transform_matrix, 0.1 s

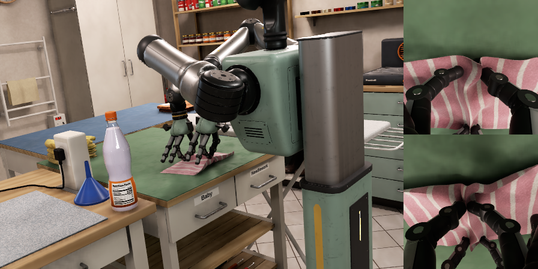R 417 -72 901, 13 1 -99, 0 100 1, 0, tips 0 -14 146, 23 85 142, 0 2 147, -23 85 142. L 529 -70 878, -10 1 -99, -1 -100 -1, 19, tips 0 20 144, 23 -103 129, 0 -16 146, -23 -103 129. Base. Camera -626 1034 1347, 67 -70 -24, -73 -67 -10
right matrix: -0.992 -0.002 0.128 0.417 -0.001 1.000 0.008 -0.072 -0.128 0.008 -0.992 0.901; gripper: 0.000; thumb: 0.000 -0.014 0.146; index: 0.023 0.085 0.142; middle: 0.000 0.002 0.147; ring: -0.023 0.085 0.142
left matrix: 0.994 -0.013 -0.105 0.529 -0.012 -1.000 0.012 -0.070 -0.105 -0.011 -0.994 0.878; gripper: 0.019; thumb: 0.000 0.020 0.144; index: 0.023 -0.103 0.129; middle: 0.000 -0.016 0.146; ring: -0.023 -0.103 0.129
base: 0.000 0.000 0.000

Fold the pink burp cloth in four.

right matrix: -0.992 -0.002 0.127 0.417 -0.001 1.000 0.008 -0.072 -0.127 0.008 -0.992 0.900; thumb: 0.000 -0.006 0.143; index: 0.023 0.084 0.142; middle: 0.000 -0.007 0.143; ring: -0.023 0.084 0.142
left matrix: 0.994 -0.012 -0.107 0.529 -0.009 -1.000 0.022 -0.068 -0.107 -0.021 -0.994 0.875; gripper: 0.016; thumb: 0.000 0.022 0.144; index: 0.023 -0.102 0.130; middle: 0.000 -0.012 0.146
